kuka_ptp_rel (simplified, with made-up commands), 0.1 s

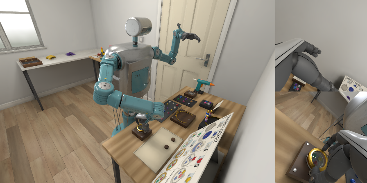R joints 86 47 -97 88 111 -97 -130, 400 -278 46, -1 1 -100, -98 17 1, 32, tips 16 14 110, 16 78 110, 6 45 63. L joints 18 62 62 132 100 -83 90, 353 347 498, 45 -86 -24, -89 -46 -2, 96, tips 15 12 123, 21 -106 124, 4 -106 125. Torso joints 279. Base. Camera 783 -726 636, -59 64 -49, 73 68 0

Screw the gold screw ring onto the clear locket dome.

R: PTP_REL {A1 -0.15, A2 0.21, A3 -0.02, A4 0.50, A5 -0.39, A6 0.42, A7 0.13}
R: GRIP(17.3)
